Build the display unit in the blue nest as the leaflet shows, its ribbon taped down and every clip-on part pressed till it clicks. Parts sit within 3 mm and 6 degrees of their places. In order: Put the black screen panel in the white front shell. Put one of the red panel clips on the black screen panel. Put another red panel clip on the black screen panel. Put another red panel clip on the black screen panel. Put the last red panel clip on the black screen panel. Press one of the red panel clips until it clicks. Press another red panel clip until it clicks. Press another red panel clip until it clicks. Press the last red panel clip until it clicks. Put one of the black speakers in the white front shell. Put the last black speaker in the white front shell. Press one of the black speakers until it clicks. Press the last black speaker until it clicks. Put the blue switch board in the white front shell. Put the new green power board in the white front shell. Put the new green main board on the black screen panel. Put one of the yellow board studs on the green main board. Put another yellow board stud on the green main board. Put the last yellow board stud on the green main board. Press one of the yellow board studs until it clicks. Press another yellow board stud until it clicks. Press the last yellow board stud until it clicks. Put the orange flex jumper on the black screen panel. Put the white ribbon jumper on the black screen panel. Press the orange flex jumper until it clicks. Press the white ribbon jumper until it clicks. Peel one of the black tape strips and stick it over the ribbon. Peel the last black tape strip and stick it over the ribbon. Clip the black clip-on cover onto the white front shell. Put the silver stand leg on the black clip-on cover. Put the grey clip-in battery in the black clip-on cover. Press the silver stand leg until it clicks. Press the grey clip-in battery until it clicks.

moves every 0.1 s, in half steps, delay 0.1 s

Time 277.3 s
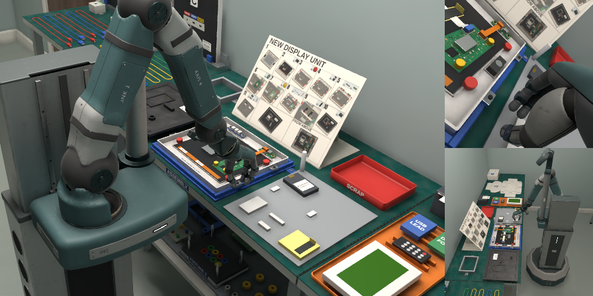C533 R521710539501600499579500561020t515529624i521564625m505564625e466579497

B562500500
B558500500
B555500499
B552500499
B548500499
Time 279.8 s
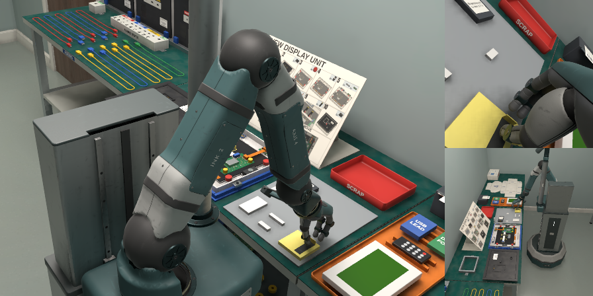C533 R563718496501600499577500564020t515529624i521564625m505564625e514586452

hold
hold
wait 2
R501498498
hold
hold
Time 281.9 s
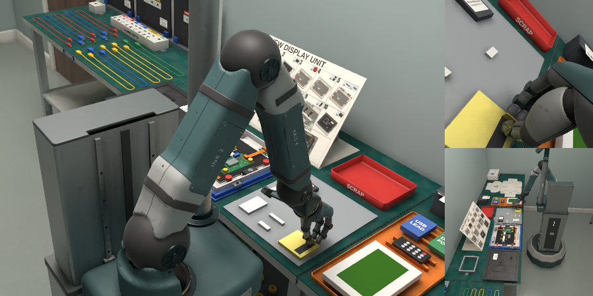C533 R563718496500600499578500563006t515535624i521557625m505556625e513586452

Rt500503501i500495500
Rt500503501i500500499
Rt500504500i500501499
Rt500506500
Rt500504498i499495499m501498499
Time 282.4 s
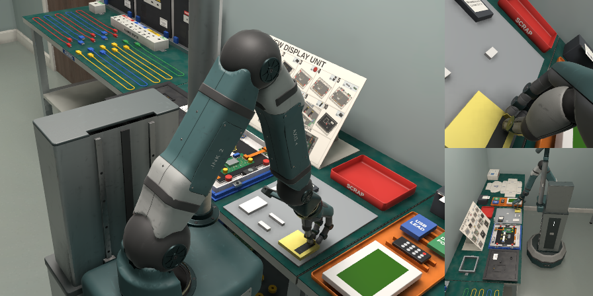C533 R563718496500600499578501563001t516539625i521555625m504556625e513586452

Rt500508497i499491498m501496499
Rt501512494i499487496m501495498
Rt501513494
Rt501514495m500496498
Ri499489496
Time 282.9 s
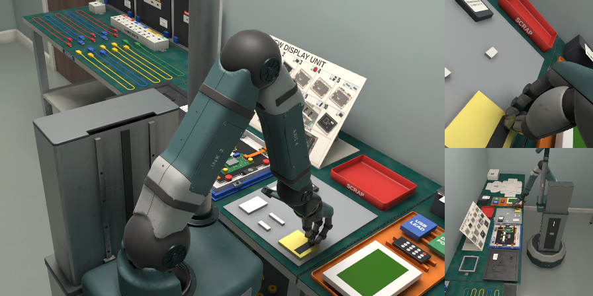C533 R563718496500600499578500563000t516542623i521553625m505554625e513586452

R498498499t501513495
R498496499
R500496500
R500494500
R500490500
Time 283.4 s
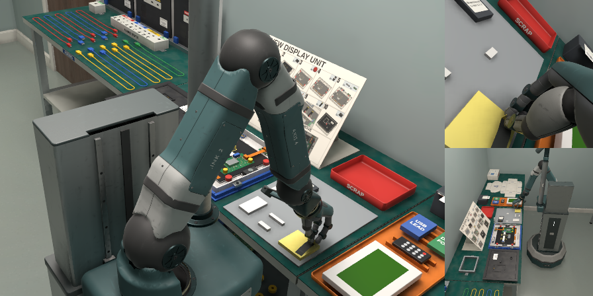C533 R563718496500600499578500563000t515542624i522552625m504554625e513585452

R500488500
R500482500
R500476500
R514478508
R543486522500504500500
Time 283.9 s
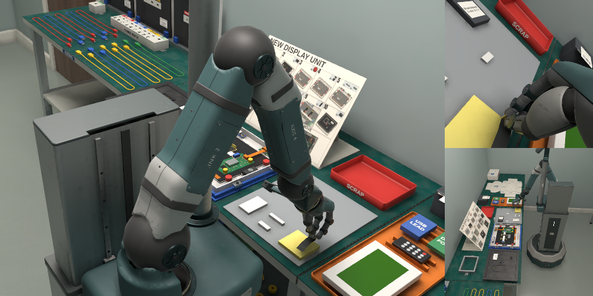C533 R563713496500600499578501563000t515542624i522552625m504554625e510583449

R574494536502506501500
R600494547502508501500
R600492547502508501500
R580492537502508501500
R551494523
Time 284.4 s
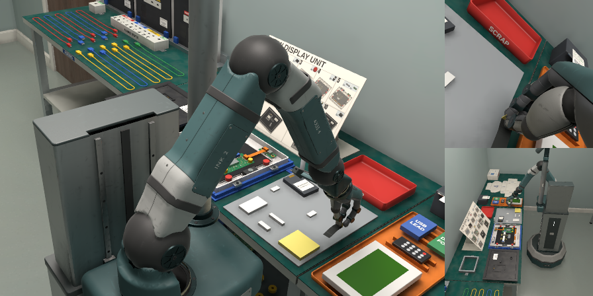C533 R585711507499600500581501558000t515542624i522552625m504554625e520590454

R522498509
hold
hold
Rt503513495
B498500500
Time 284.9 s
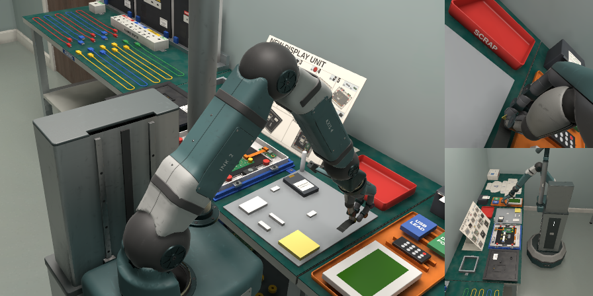C533 R590710509499600500582501557000t515542624i522552625m504554625e521592455

B493500500
B485500500
B477500500
B469500500
B462500500
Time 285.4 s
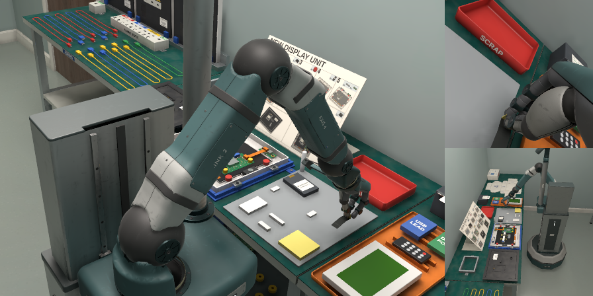C533 R586710515499600501582500557000t516542624i522552625m504554625e515592463

B455500500
B449500501
B444500501
B440500501
B436500500
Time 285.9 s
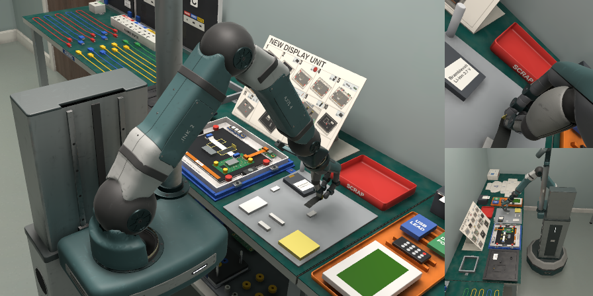C533 R569710537499600501582500557000t516542624i522552625m504554625e498592486

B433500500
Rt502513495i498489495 B431500500
B430500501
B429500501
B430500501
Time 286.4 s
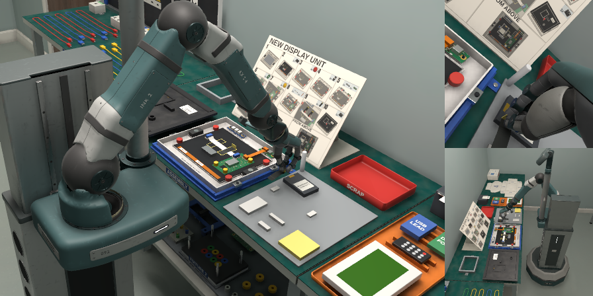C533 R547710567499600501582500557000t516541624i521551625m504554625e475592516

B432500500
B435500500
B439500500
B443500501
B448500501
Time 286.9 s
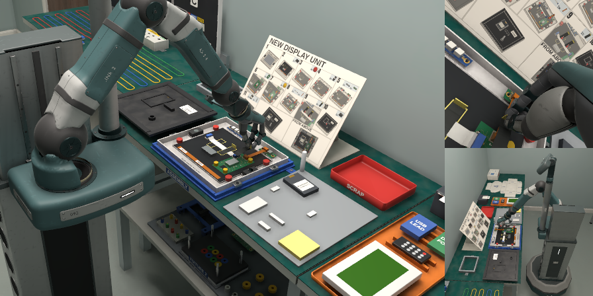C533 R525710596499600500582500557000t515541624i521551625m504554625e454592544

B454500500
B460500500
B467500500
B475500500
B483500500
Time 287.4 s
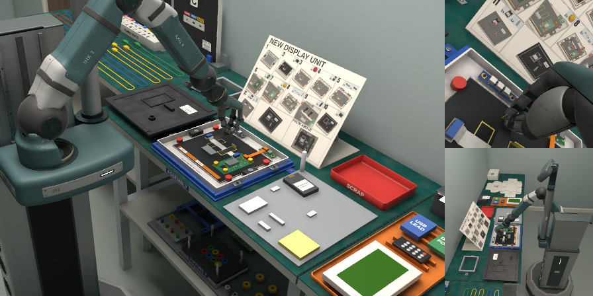C533 R511710614499600500582500558000t515541624i521551625m504554625e442592561

B491500500
hold
hold
R502504484
R505506472498502499500
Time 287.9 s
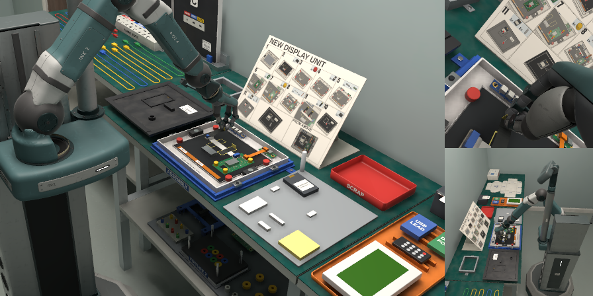C533 R509710616499600500582500557000t515541624i521551625m504554625e441591562

R503504477
hold
R501500498
hold
R501502498
